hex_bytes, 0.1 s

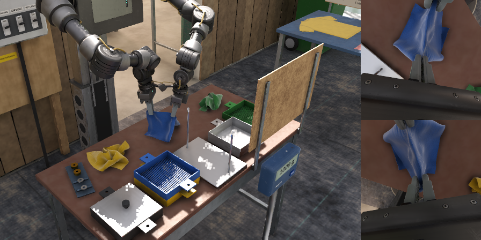R -128 938 1489, 13 99 -3, -18 -1 -98, 10. L -24 937 1471, -21 98 3, 18 1 98, 3. Base. Camera 1049, 0 55 83, 100 -1 0

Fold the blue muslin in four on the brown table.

81F8327B87EE80A75AF348128117B58357F7753FFF800800800
